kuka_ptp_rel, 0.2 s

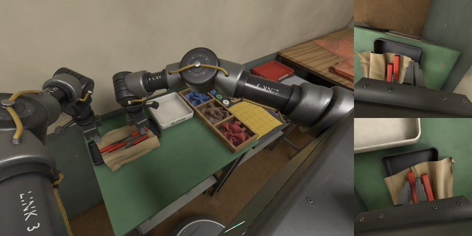R joints 94 -19 -130 44 -66 30 69, 605 11 29, 0 -7 -100, -100 3 0, 14. L joints 95 9 -121 54 -68 21 44, 659 191 46, 0 0 -100, 100 -8 0, 2. Torso joints 753. Base. Camera 161 175 615, 52 -43 -74, -60 -80 5

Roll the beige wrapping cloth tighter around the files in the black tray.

R: PTP_REL {A1 -0.56, A2 -0.26, A3 -0.43, A4 -0.74, A5 0.24, A6 0.11, A7 -0.20}
R: GRIP(7.4)
L: PTP_REL {A1 -0.03, A2 -0.05, A3 -0.04, A4 -0.12, A5 0.01, A6 0.06, A7 -0.05}
L: GRIP(3.4)
